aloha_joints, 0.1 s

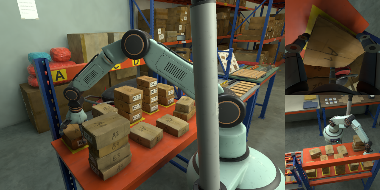R joints -33 42 80 -20 39 45, 536 322 55, 25 0 -97, 97 1 25, 131, tips 0 -71 148, 63 38 147, -66 38 148. Torso joints 239. Base. Camera -238 573 545, 68 -63 -37, -68 -73 -2
[-0.572, 0.741, 1.390, -0.344, 0.686, 0.791, 0.92, 0.000, -0.071, 0.148, 0.063, 0.038, 0.147, -0.066, 0.038, 0.148, 0.239, 0.000, 0.000, 0.000]

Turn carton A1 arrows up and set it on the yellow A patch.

[-0.569, 0.752, 1.389, -0.345, 0.683, 0.791, 0.82, 0.001, -0.067, 0.149, 0.046, 0.031, 0.150, -0.050, 0.032, 0.151, 0.239, 0.000, 0.000, 0.000]
